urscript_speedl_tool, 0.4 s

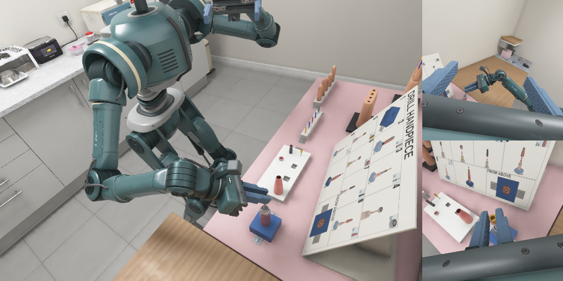R 41 517 354, 80 59 11, 13 0 -99, 12. L 17 198 652, -13 7 -99, -99 -6 13, 110. Base. Camera 1471, -11 67 74, 99 16 0

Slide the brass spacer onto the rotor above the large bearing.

speedl(in_tool([-0.021, 0.001, 0.013, 0.00, -0.02, 0.00]), a=5) # right
rq_move(254) # right
speedl(in_tool([0.000, 0.000, 0.000, 0.00, 0.00, 0.00]), a=5) # left
rq_move(0) # left
set_base([0.000, 0.000, 0.000])
